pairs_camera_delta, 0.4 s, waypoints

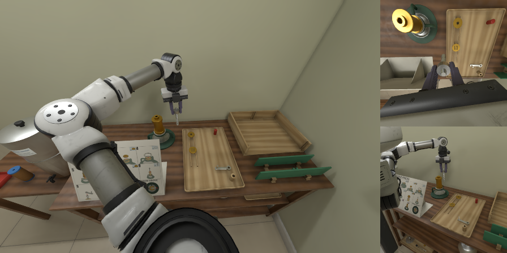R -69 -77 634, 1 73 68, 96 -20 20, 29. Base. Camera 703, 0 -73 -69

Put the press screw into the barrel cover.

position x=-82 y=-48 z=+31 rotation rx=+0.3 ry=-29.4 rz=-26.8 grip=-29 | base forward=+0 left=+0 turn_left=+0.0
